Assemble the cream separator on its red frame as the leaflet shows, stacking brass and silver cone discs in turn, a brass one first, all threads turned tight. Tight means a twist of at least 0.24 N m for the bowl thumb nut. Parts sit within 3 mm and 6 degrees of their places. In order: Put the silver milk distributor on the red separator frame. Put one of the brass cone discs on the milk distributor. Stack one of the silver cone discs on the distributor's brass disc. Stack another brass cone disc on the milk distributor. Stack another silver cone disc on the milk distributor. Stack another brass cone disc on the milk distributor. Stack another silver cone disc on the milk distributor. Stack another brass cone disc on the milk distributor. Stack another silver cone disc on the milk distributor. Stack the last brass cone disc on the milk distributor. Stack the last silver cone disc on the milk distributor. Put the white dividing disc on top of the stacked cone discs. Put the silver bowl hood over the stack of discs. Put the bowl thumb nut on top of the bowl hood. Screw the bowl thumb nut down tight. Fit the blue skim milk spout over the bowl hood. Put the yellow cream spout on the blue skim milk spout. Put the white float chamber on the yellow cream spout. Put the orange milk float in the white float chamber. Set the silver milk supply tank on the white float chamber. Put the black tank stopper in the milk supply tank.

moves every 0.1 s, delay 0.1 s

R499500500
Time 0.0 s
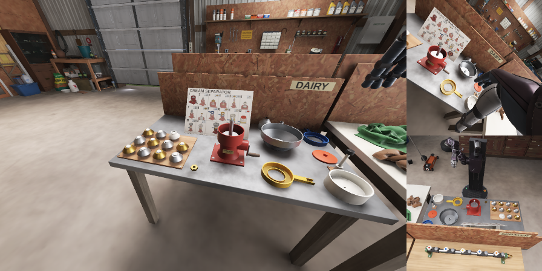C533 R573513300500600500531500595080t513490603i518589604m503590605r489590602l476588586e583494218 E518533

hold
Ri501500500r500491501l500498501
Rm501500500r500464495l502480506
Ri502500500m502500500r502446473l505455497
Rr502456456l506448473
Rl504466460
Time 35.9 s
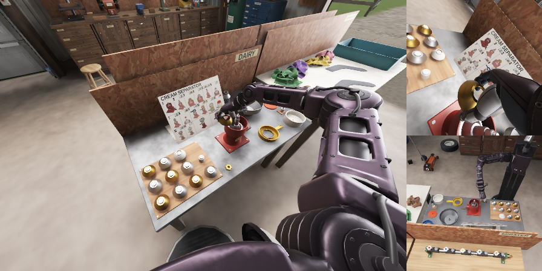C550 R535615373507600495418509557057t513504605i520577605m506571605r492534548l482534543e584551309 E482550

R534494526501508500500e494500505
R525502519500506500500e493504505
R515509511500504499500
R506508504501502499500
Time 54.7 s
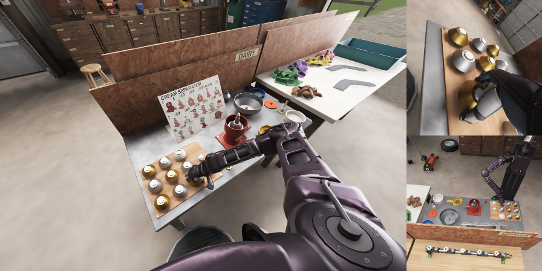C550 R493666314509600498402509520057t513504605i520576605m505571605r492534551l482533546e566582313 E482550

R499484499e503488503
R499479499r500501498l500501499e505486503
R500477500500501500500e507485503
R504469505500504500500e511480502
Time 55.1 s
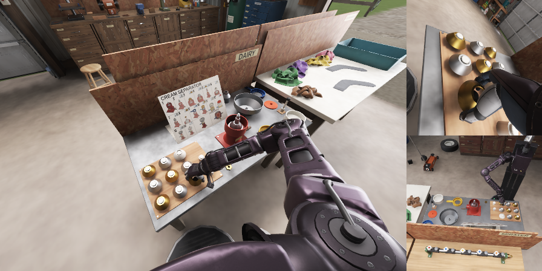C550 R493661313509600498403509520057t512504605i520577605m505572604r492534549l482533544e567578313 E482550

R508461511500506500500e516472501
R514458518500506500500
R520459525500507500500
R524462530500508500500
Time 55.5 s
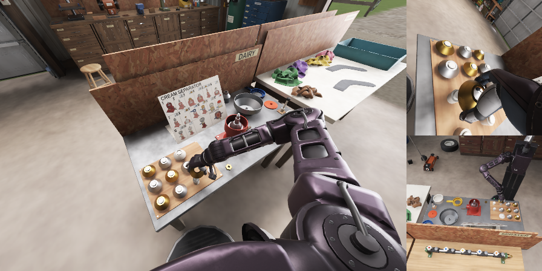C550 R497646318508600498404509527057t512505605i520577605m505572604r492535548l482534543e574567314 E482550

R526466533500507499500
R528470535500507499500
R528472536500508500500
R529475537500508500500
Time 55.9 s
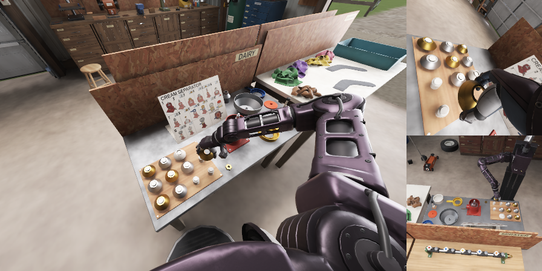C550 R510630335508600497408509539057t512505605i520577605m505572604r492535548l482534543e585552308 E482550

R530476538500508499500
R531478538500507499500
R531480539500507500500
R531482539500508500500e503496497
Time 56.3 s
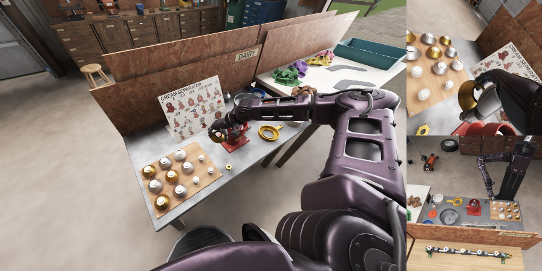C550 R521621349508600496413509548057t512505605i520577605m505572604r492535548l482534543e588549305 E482550

R532483541501508500500e499497501
R533486541501507499500e497499502
R533489540500507499500e492502507
R531493539500508499500
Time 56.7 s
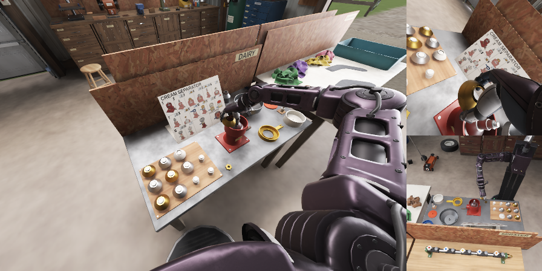C550 R537613369507600495419509558057t512505605i520577605m505572604r492535548l482534543e587549306 E482550

R528498536501507500500
R520505526501505500500
R512510515501504499500
R506508506
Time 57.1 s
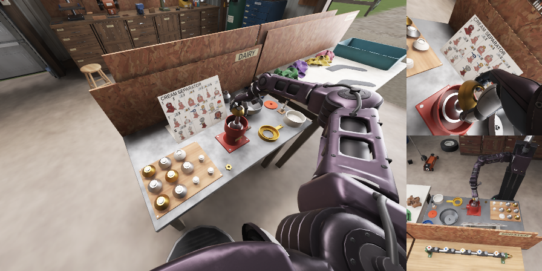C550 R548614382506600494425508565057t512505605i520577605m505572604r492535548l482534543e582553310 E482550

R501502501
hold
hold
hold
hold
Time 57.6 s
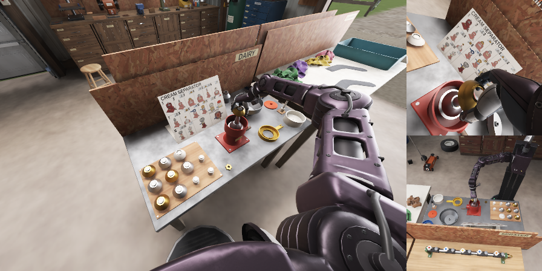C550 R549616384507600495426509566057t512505605i520577605m505572604r492535548l482534543e581553310 E482550

hold
R499508498
R499517498
R499522499
R499524499
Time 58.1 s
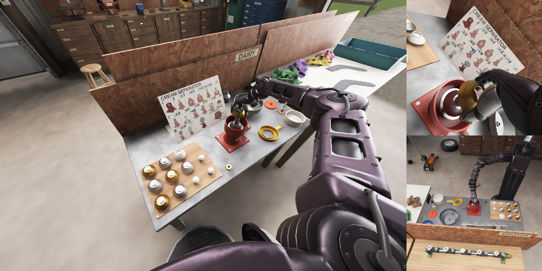C550 R549621384507600494426509566057t512505605i520577605m505572604r492535548l482534543e580556311 E482550

R499524499
R499523499t502511499m500500501r499501499l500501499
R499519498
R499514498t501508500i500494501r500501500e496506501
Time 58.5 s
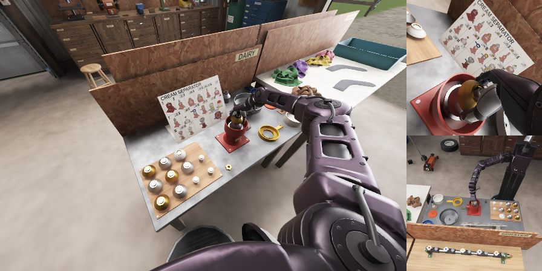C550 R548630384507600494426509566057t513505605i520577605m505572605r492535548l482534543e578561312 E482550

R499508499t500503500i500498500r501500500l500500501e496503502
R499503500t499499500i500501500m500501499r501499501
R499502499t500497501i500503500m500503499
R498502499t500495500i500505500m500505499l500499500
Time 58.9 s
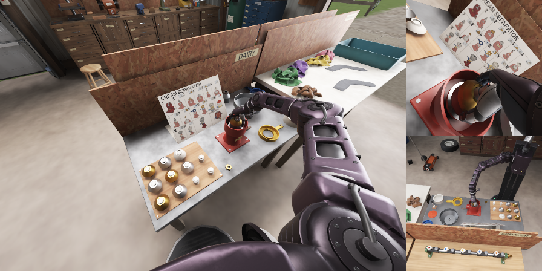C550 R548634384507600495426509566060t513503604i520578605m505573605r492535548l482535543e577563312 E482550

R498502499t500492500i500507500m500510500r500499502l501498502
R499502499t500494500r499499505l500500503
Ri500501500m500507501l500499503
Rm500502501l500500502
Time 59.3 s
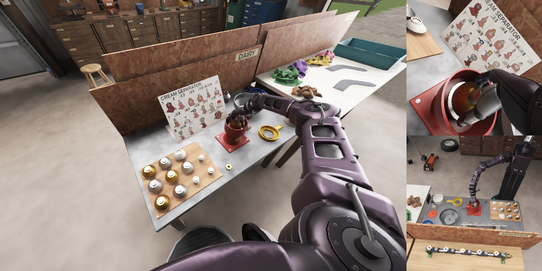C550 R548636384507600495426509566075t512495605i520585605m505582605r492534550l482533545e576564313 E482550

Rm500502500r500500502
Rr500500502l501500501
Rl500500501
Rm501501500l500500501
R499498499r500500501l500500501
R499490499l500500501
